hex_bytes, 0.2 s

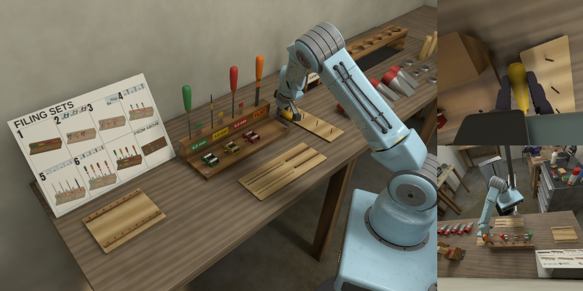R 228 772 1144, -9 94 33, 82 -12 55, 25. Camera 819, -1 63 77, 100 1 0

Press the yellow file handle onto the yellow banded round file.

88683466D800800800FFF
